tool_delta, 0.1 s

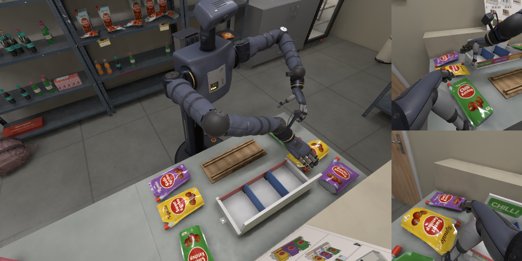R 464 745 498, 43 88 22, 56 -6 -83, 96, tips 15 -19 119, 21 113 120, 4 113 121, -12 114 117, -28 111 97. L 468 719 740, -48 82 -30, -48 4 88, 96, tips 16 19 119, 21 -113 120, 4 -114 121, -12 -114 117, -28 -111 97. Base. Camera 1658, -4 75 66, 100 5 0

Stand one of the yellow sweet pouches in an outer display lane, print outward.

R506500506t500500500i500500500m501500500 L499500500t500500500i500500500m500500500r500500500 B500500500
